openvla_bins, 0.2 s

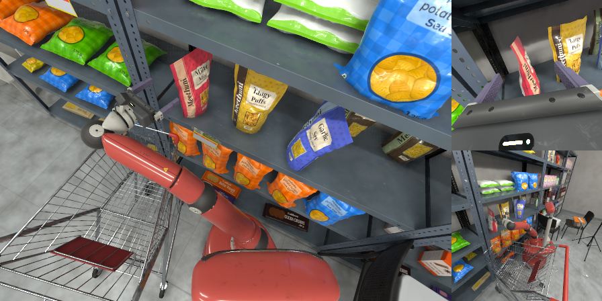R -199 -183 667, 62 -63 46, 77 60 -23, 108. Camera 1594, 10 -47 -87

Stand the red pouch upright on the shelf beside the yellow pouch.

123 133 124 128 128 128 251
